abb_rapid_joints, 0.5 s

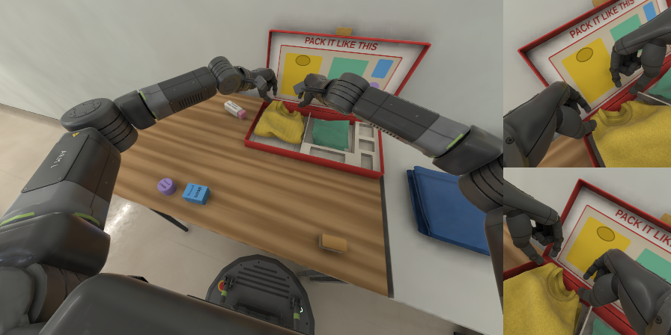R joints 91 25 -83 83 36 -46 68, 696 -11 90, 34 29 -90, 90 16 40, 8, tips 15 30 124, 15 63 126, 7 43 74, -10 41 66, -21 40 59. L joints 90 36 -82 79 65 -32 33, 704 93 88, 27 -34 -90, -86 33 -39, 8, tips 15 -30 125, 16 -63 125, 6 -44 74, -10 -40 66, -22 -39 59. Torso joints 186. Base. Camera 149 19 455, 53 16 -83, 24 -97 -4
T_ROB_R: MoveAbsJ [90.5,25.0,-83.3,83.4,36.0,-46.1,68.2], vmax, fine, tool0;
T_ROB_R: g_MoveTo 8.0;
T_ROB_R: Set_thumb [14.8,30.1,124.5];
T_ROB_R: Set_index [15.5,62.8,125.6];
T_ROB_R: Set_middle [6.7,43.4,74.2];
T_ROB_R: Set_ring [-9.7,40.6,66.2];
T_ROB_R: Set_little [-20.9,39.5,59.2];
T_ROB_L: MoveAbsJ [90.4,35.8,-82.2,79.5,64.8,-32.0,33.4], vmax, fine, tool0;
T_ROB_L: g_MoveTo 7.9;
T_ROB_L: Set_thumb [15.1,-30.4,124.8];
T_ROB_L: Set_index [15.7,-62.7,125.3];
T_ROB_L: Set_middle [6.1,-43.9,74.1];
T_ROB_L: Set_ring [-10.1,-40.0,66.0];
T_ROB_L: Set_little [-21.6,-38.8,59.1];
Set_torso [185.7];
Set_base [0.0,0.0,0.0];

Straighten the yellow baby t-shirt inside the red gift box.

T_ROB_R: MoveAbsJ [95.2,25.9,-83.3,86.2,47.9,-51.9,65.6], vmax, fine, tool0;
T_ROB_R: g_MoveTo 9.9;
T_ROB_R: Set_thumb [14.9,28.8,124.4];
T_ROB_R: Set_index [15.4,64.3,125.7];
T_ROB_R: Set_middle [6.6,43.2,74.1];
T_ROB_R: Set_ring [-9.7,40.7,65.3];
T_ROB_R: Set_little [-20.7,39.5,59.3];
T_ROB_L: MoveAbsJ [94.8,37.2,-82.1,82.4,72.9,-41.1,32.8], vmax, fine, tool0;
T_ROB_L: g_MoveTo 9.9;
T_ROB_L: Set_thumb [15.2,-29.4,124.7];
T_ROB_L: Set_index [14.7,-64.8,125.3];
T_ROB_L: Set_middle [6.0,-43.8,74.1];
T_ROB_L: Set_ring [-10.3,-40.2,65.6];
T_ROB_L: Set_little [-21.3,-38.8,59.0];
